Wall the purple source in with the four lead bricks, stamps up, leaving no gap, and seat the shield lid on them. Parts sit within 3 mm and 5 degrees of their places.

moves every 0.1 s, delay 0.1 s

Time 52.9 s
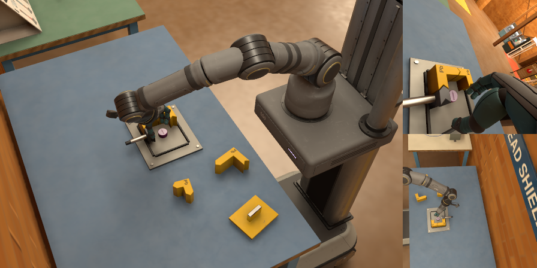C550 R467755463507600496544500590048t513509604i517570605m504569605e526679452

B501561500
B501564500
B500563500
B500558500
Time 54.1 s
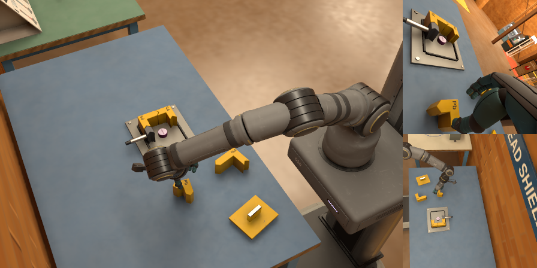C550 R486755423507600496544500590048t513509604i517570605m504569605e546679411

hold
hold
R499502501t500505500i500495500m500496500
R499505502t500506500m500495500
R498513504i500495500m500495500
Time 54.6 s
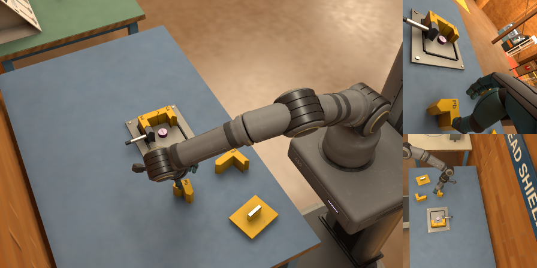C550 R486756423507600497544500590044t513511604i517567605m504567605e546679410

R498521505t500504500i500495500m500495500
R499527504t500504500i500495500m500495500
R499528502i500496500m500495500
R500522501t500503500i500496500m500495500
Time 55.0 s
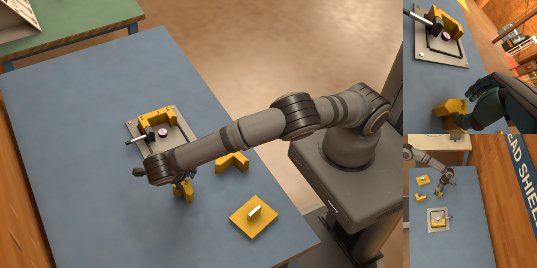C550 R486763424508600497544500590033t513516604i517561605m504561605e544682410

R500515500t500503500i500496500m500495500
R500507500t500503500i500498500m500495500
Rt500499500i500501500m500495500
Rt500506499i500496499m500498499
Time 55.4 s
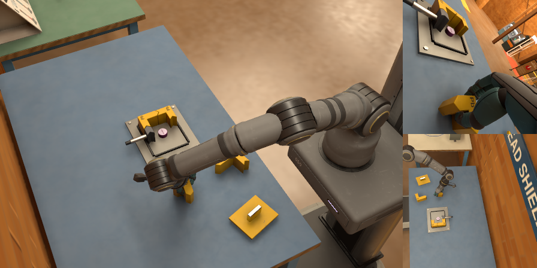C550 R486767424507600497544500590027t513518604i517559605m504556605e542685410

Rt501520494i500486496m500495497
Rt502527491i500481494m500493496
Rt502525492i499483495m500492497
Rt502524492i499483495m500491497
hold
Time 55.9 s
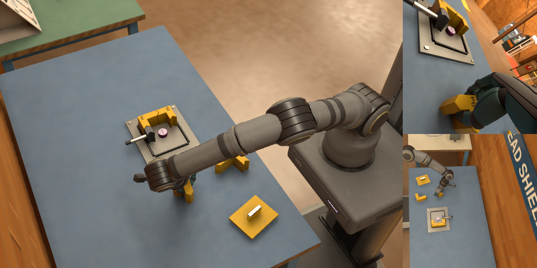C550 R485768424507600497544500590021t513521604i519556605m503555605e542686410

Rt503526491i499482494m501491497
Rt503524491i498484494
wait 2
R500498501t503526490i498483494
R500495501t504529488i498481493m500490496
R500486501t504533485i499478491m501488495
R499477501500499500500t504534484i499477490
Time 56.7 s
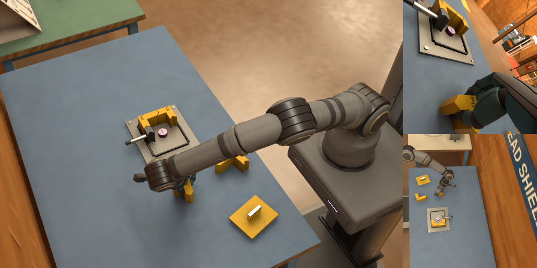C550 R486767424507600497544500590021t513522604i518556605m503555605e542685410

R496466501500494500500
R492461502499488500500m500487494
R485459504499477500500
R479465505499468500500
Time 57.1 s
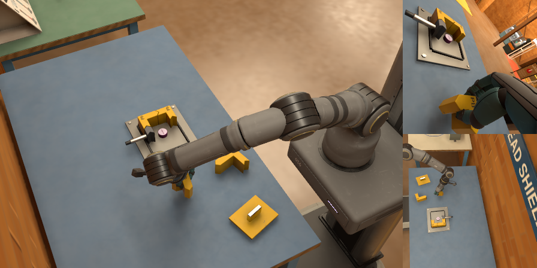C550 R485761424508600497541500591020t513522604i518555605m503555605e544681410

R475475507499461499500
R474485508500458499500
R474492508500456499500
R475496509500455499500
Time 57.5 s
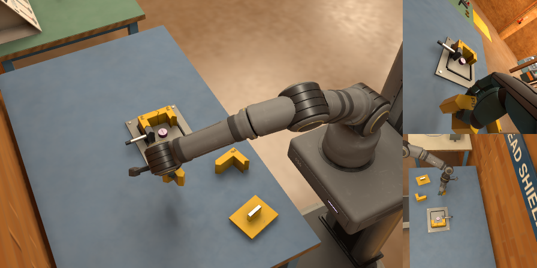C550 R477751427510600499501501600020t513522604i517555605m502554605e548675412

R476497510500455499500
R477497512500455499500
R479497513500456500500
R481497515500456500500
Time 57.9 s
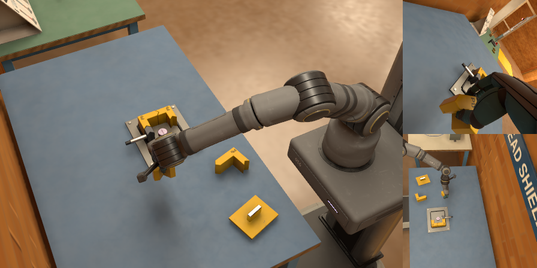C550 R469750430510599505452501587020t514522604i517555605m502554605e550670414

R484497516500456499500
R486497518500455499500
R488498520500455499500
R490498521500455499500
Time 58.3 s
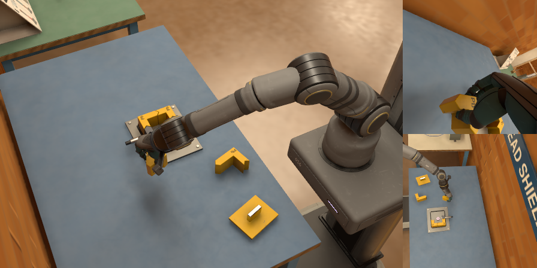C550 R463750435508599510415502553020t514522604i517555605m502554605e552665422

R493497522500455499500
R496497522500455500500
R499496522500456500500t502533485i499478491
R501496522500456501500
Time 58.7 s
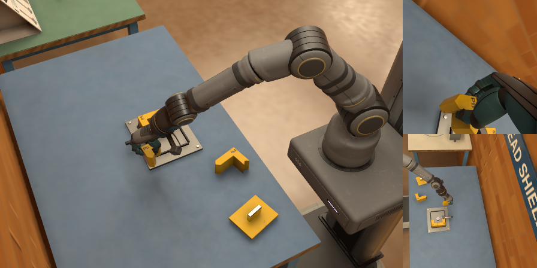C550 R460751442504599513400504504020t514522604i517555605m502554605e551661439

R503495520500456501500
R505494519500455501500e508527582
R506493517500455501500e508534574
R508493516499455501500t500533484m503487493e507539563
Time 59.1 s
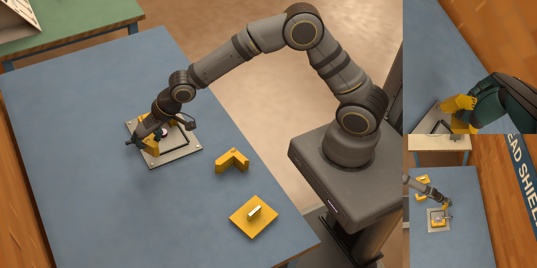C550 R461751448497599515411504455020t514522604i514556605m501554605e552665464

R509493514499456501500
R511495512499456501500
R511498510500459501500
R510502508500463501500
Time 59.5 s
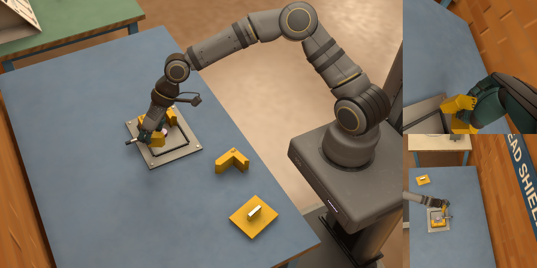C550 R463750453490599513439504421021t513522604i515556605m501554605e554677482

R507509505500473500500
R505516502499483500500
R503521500500492500500t500533484m503486493
R502522500
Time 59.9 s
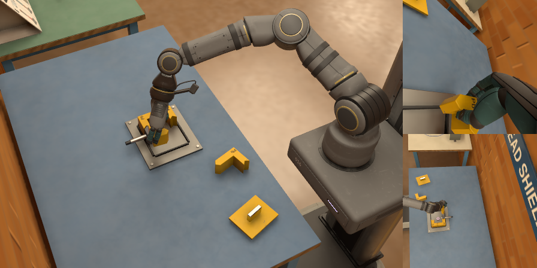C550 R466753456485599507477504403021t513522604i515556605m501554605e552687486

R501516499500499500500
R501510499
hold
hold
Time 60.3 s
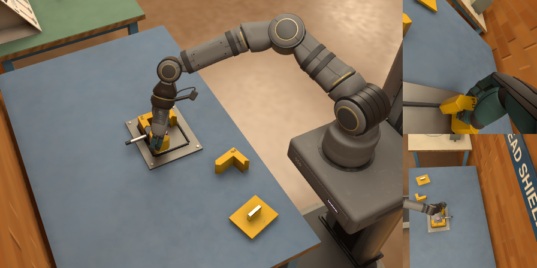C550 R466760455485599506480503402021t512522604i515556605m502555605e551690487

hold
R500497500t500533485
hold
hold
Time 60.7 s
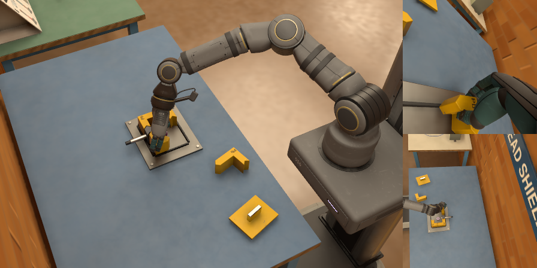C550 R466761455485599506479503402021t512522604i515556605m502555605e550691487

Rt506532486
Rt508532486
Rt508532486
hold
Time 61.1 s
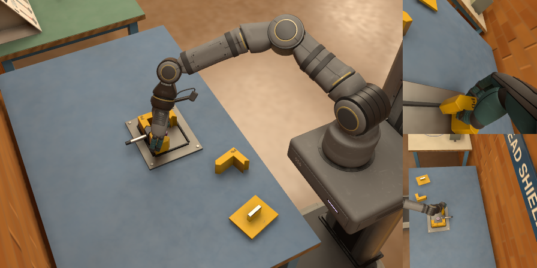C550 R466761456485599506479503402021t514522604i515556605m502554605e550691487

Rt499532486m502488494
Rt494531486m502489494
hold
hold
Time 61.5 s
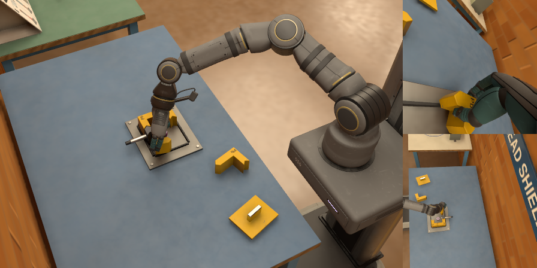C550 R466761456485599506479503402020t519522604i515556605m503553605e550691487

hold
hold
hold
R501496499
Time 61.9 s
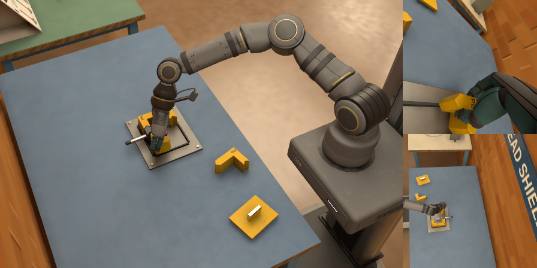C550 R466761456485599506479503402021t515522604i515556605m503554605e550691487

hold
hold
hold
hold
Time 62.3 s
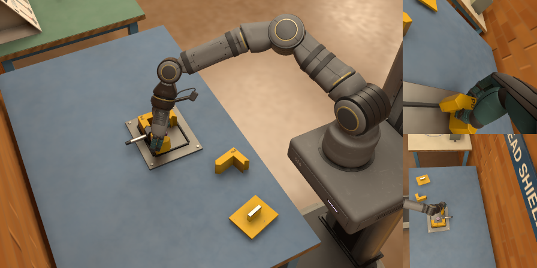C550 R466761455485599506479503402021t515522604i515556605m503554605e550690487

R500498500501499500500
R500499501501498500500
R499500502501497500500
R498501504500495499500
R497501504500495499500
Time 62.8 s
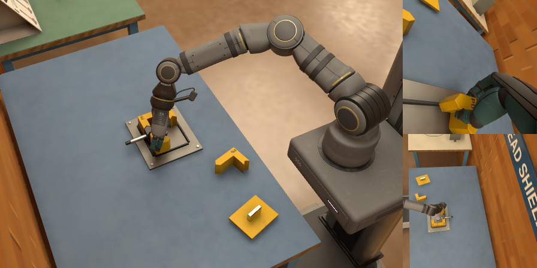C550 R466761456485599507482504402021t515522604i515556605m503554605e550691486

R497501504501496499500
R497501503501498500500
R498500504
R498501504
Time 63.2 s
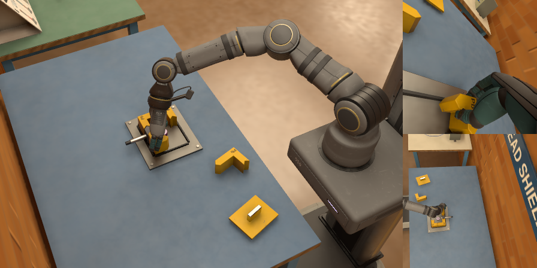C550 R465763457485599506486504401021t515522604i515556605m503554605e548694486

R499501503
R500503501
R500504500
R500503499
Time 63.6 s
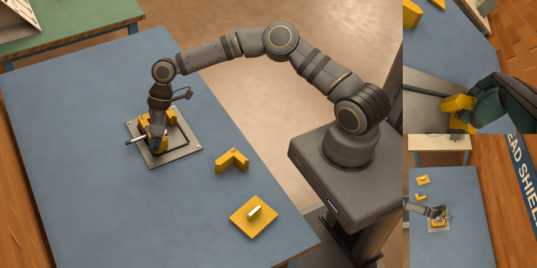C550 R465764458485599506486504401021t515522604i515556605m503554605e547695485

R500502499
hold
hold
R500501500t502524491i501483494m501491495
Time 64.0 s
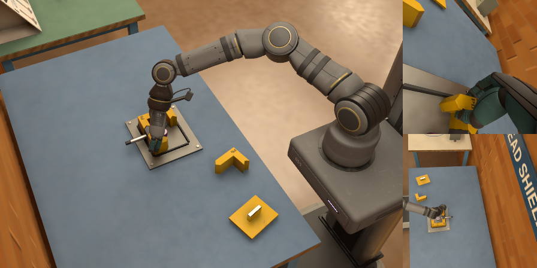C550 R465765458485599506486504401021t515521604i515556605m503554605e547696485

Rt500508498i500494499m501497499
R500500500t500499500i500501500m500501500
R500499499t500499500i499502500m500502500
Rt500499500i499502500m500502500
R500498500t500498500i499502500m500502500
R500496500t499495500i500505500m500506500
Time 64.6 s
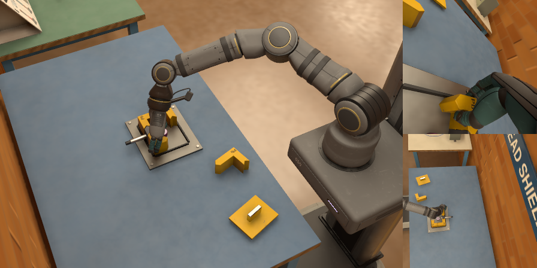C550 R465765458485599506486504401027t515518604i515558605m502557605e547696485

R501494500t498490500i501513500m501513500
R502487499500499500500t498490500i502512500m501513499
R505480499499498499500t498494500i502507500m501508500
R516474497499495497500t499498500i502500500m501502500
